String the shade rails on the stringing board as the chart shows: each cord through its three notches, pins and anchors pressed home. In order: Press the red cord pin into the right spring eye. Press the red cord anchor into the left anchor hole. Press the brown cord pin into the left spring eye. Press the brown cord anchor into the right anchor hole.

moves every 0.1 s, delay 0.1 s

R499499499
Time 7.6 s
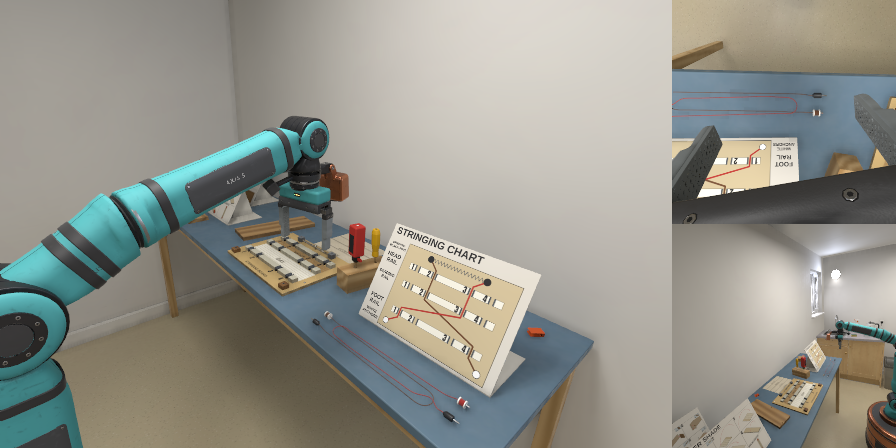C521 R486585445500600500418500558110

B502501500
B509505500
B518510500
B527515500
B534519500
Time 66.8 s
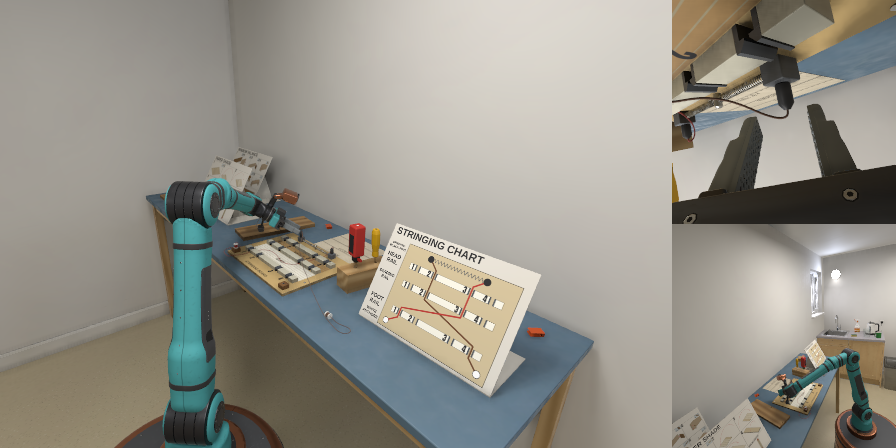C521 R463647618585552509491499600039

R488475439513504520500
R489478435513504522503
R488480434513504523500
R488480433513505523500
R488480432513506523500
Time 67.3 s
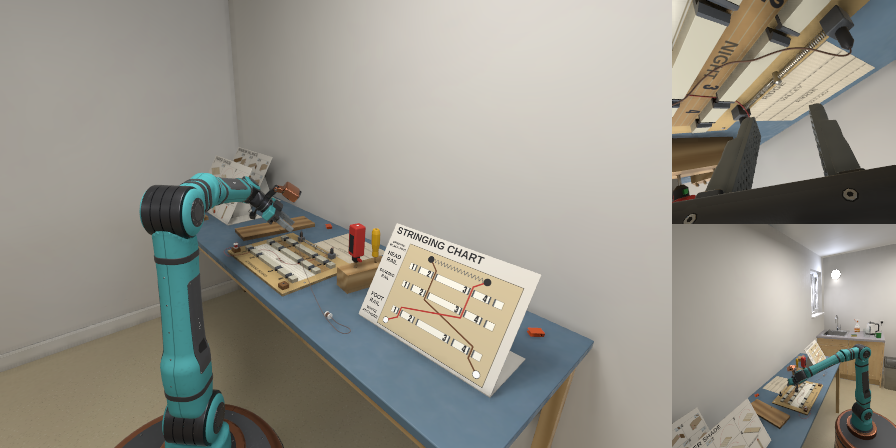C521 R459636596569571514498482598042

R488480432512506524500
R490482432511507524500
R494484431511507524503
R498486431510508524500
R502489431509509523500
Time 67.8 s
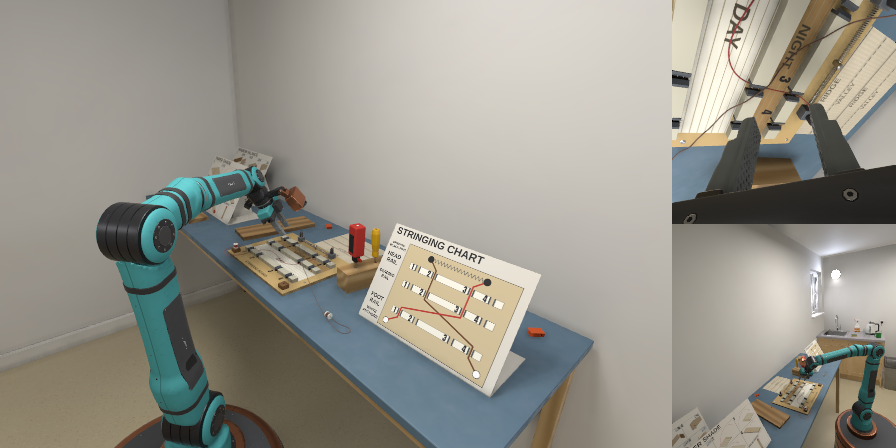C521 R456629569544587522515468594044

R507492432508509522500
R511496434507509521500
R516499437506509520500
R519502441505509519500
R522504443504509518500
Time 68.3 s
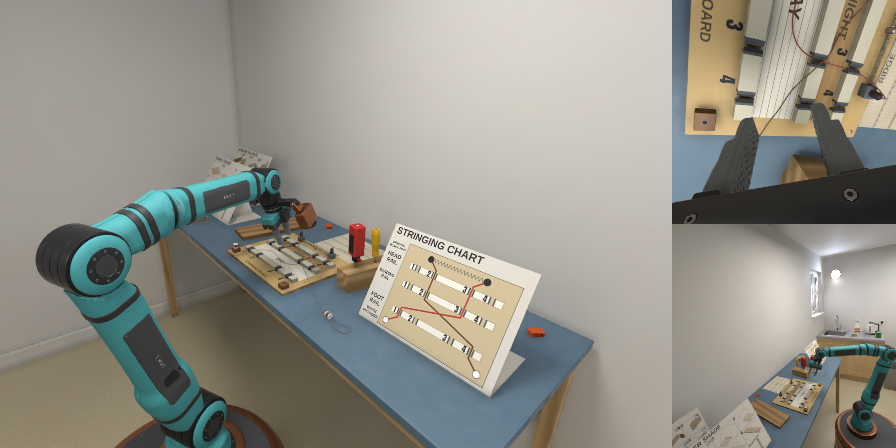C521 R460627542518594528537467587045

R525506445503509516500
R528508447502509515500
R531511448501509515500
R534513448500509515500
R537515447500509515500
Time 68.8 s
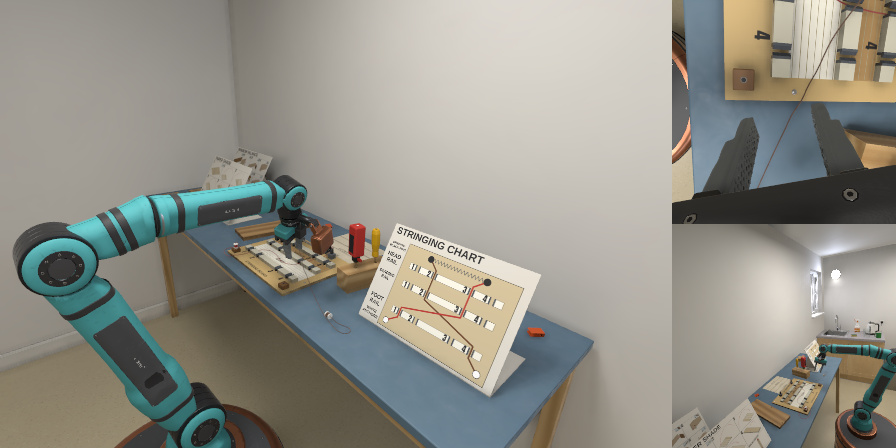C521 R471629520499595532554474580045

R539516446499510515500
R540517445499510515500
R540517444498510515500
R540519444498509515500
R538523448498508515500
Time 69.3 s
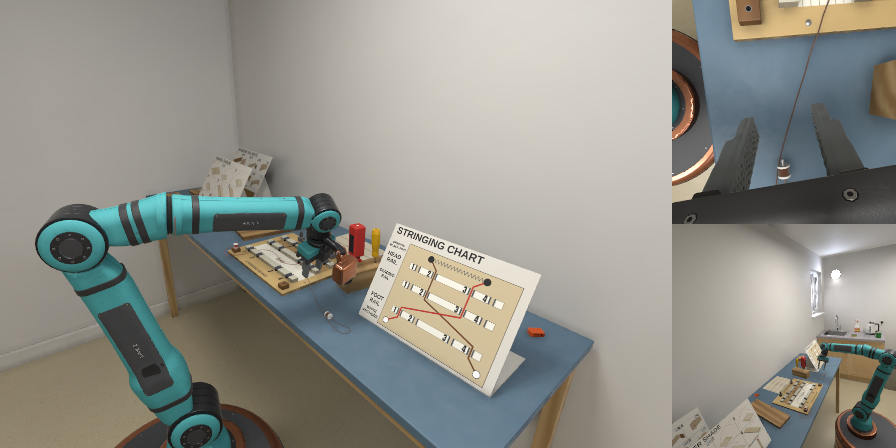C521 R487636500483593533569487571045

R530535459498506512500
R520544471498504508500
R509546484
R503540492
R501526497
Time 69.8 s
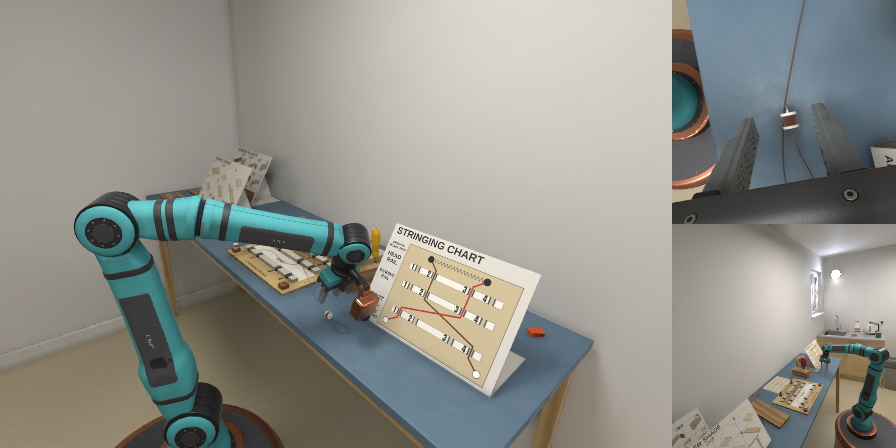C521 R499649485472590534576499566045

hold
hold
hold
hold
hold
